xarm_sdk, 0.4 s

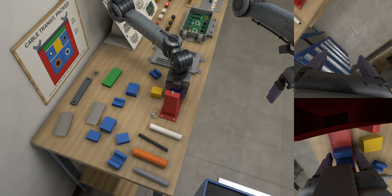R 348 -67 46, 0 0 -100, -58 -82 0, 70. L 610 197 276, 0 0 -100, 0 100 0, 94. Base. Camera 925 -366 894, -56 15 -81, 27 96 0
right.set_servo_cartesian([347.9, -66.9, 46.3, -180.0, 0.1, -35.3])
right.set_gripper_position(630)
left.set_servo_cartesian([610.4, 197.1, 276.3, 180.0, 0.0, -180.0])
left.set_gripper_position(850)
base.move(0.0, 0.0, 0.0)

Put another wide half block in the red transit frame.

right.set_servo_cartesian([353.2, -91.5, 88.2, -180.0, 0.6, -20.7])
left.set_servo_cartesian([610.3, 197.2, 276.2, 180.0, 0.0, -180.0])
